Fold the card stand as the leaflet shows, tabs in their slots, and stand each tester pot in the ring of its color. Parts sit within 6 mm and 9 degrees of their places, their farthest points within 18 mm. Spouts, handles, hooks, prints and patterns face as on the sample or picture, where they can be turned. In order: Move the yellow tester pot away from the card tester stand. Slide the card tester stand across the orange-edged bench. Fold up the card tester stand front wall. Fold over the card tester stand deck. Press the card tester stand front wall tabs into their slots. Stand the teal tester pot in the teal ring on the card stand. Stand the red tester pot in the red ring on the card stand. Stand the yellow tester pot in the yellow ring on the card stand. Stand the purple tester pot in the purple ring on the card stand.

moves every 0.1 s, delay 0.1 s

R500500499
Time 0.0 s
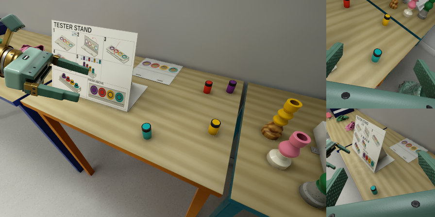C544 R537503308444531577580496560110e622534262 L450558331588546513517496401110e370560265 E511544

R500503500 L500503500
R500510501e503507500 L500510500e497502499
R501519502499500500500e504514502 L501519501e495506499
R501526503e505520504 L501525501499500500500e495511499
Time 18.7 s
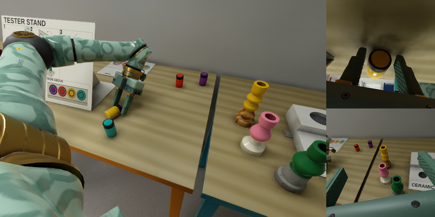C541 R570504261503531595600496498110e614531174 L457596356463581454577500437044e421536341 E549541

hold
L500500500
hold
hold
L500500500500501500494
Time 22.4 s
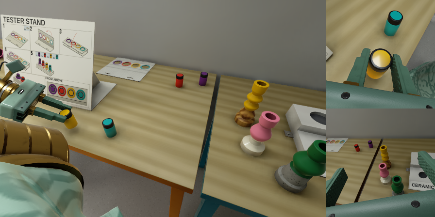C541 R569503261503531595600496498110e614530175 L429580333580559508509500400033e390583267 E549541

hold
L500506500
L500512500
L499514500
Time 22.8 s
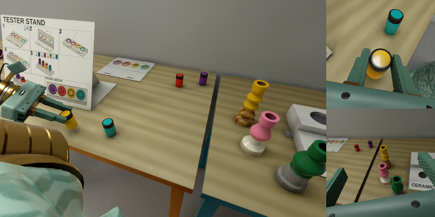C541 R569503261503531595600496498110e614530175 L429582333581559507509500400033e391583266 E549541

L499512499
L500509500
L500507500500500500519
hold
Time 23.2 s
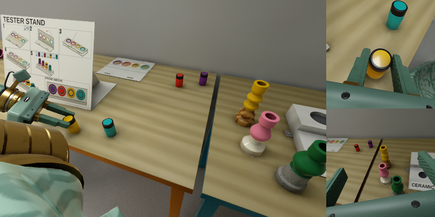C541 R570503261503531595600496498110e614530175 L429587333581559507509500400047e392584264 E549541

hold
hold
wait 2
L498490499
L498479501500499500500
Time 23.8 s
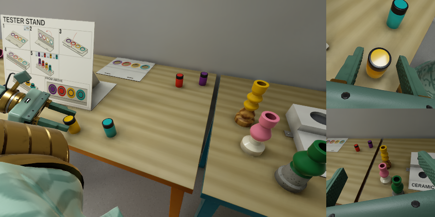C541 R570503261503531595600496498110e614530175 L429587333581559507509500400052e392585264 E549541

L506471509500495500500e500502518
L516469519499490500500e506510529
L528472528498485501500e511515537
L535477533499481501500e515515541
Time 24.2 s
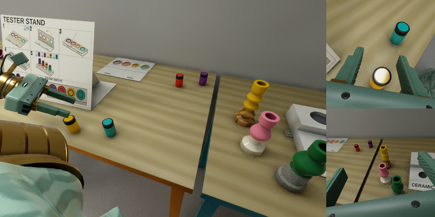C541 R569503261503531595600496498110e614530175 L433576339579559515519499402052e392585271 E549541

L538479535499480500500e517513543
L539479536499480500500e516506544
L539480536499480500500e515499545
L538480536499480500500e513492545
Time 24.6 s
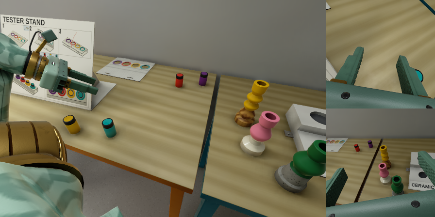C541 R569503261503531595600496498110e614530175 L449567354571561535546497411052e398589289 E549541

L538480536499480500500e511485545
L538480536499480501500e509477545
L537480535499480501500
L537481535500480501500
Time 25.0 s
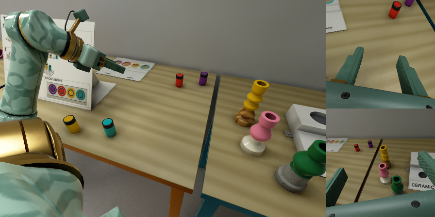C541 R569503261503531595600496498110e614530175 L465558370557564552570496428052e402583309 E549541

L534485536499481500500
L529489536499481500500
L521496537499480501500
L514503537499480501500
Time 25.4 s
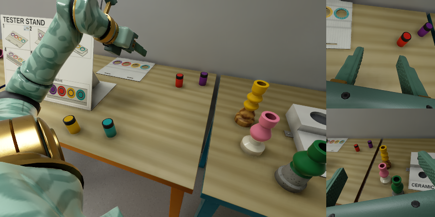C541 R570503261503531595600496498110e614530175 L479553385539565565587496451052e406565326 E549541

L507511538499480500500
L500518539499481500500
L492524538499482501500
L487529536498482501500
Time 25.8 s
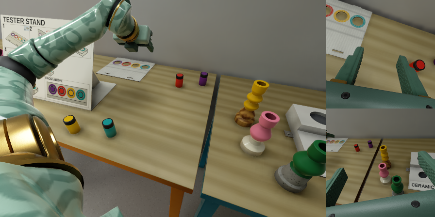C541 R570503261503531595600496498110e614530175 L481558401518567572598497478052e408547333 E549541

L485531535498483501500
L485532534499484501500
L485532533499484501500
L485532533498484501500
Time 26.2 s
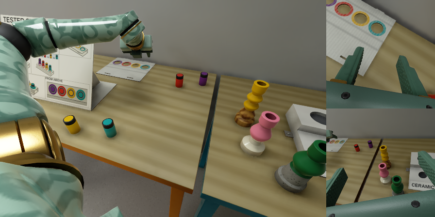C541 R570503261503531595600496498110e614530175 L475570416499568573600498503052e413529336 E549541

L485532532498484501500
L485531530498485501500
L488525524499488501500
L491517516499491500500
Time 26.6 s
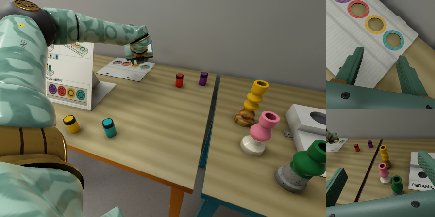C541 R570503261503531595600496498110e614530175 L468582429482570569597499526052e428522342 E549541

L494509508
hold
L499501500500500501500
hold
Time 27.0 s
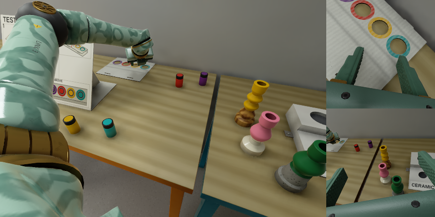C541 R570503261503531595600496498110e614530175 L467586432478570568595500531052e434522344 E549541

L499500500
L498500499
L497506499
L496513498
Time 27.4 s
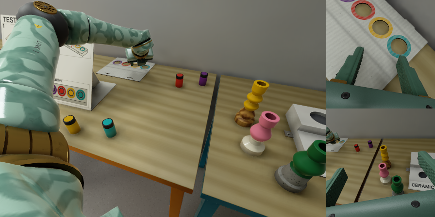C541 R570503261503531595600496498110e614530175 L466586432478570568595500531052e434522344 E549541

L495518497
L495520496
L496518497
L498514499
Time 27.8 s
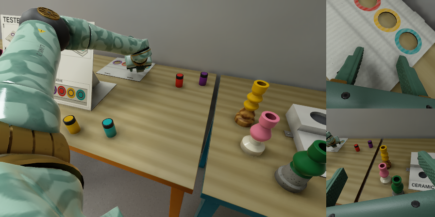C541 R570503261503531595600496498110e614530175 L464594431477570568595500531052e434525344 E549541

L500511500
L500510500
L499511499499499499500
L499511499
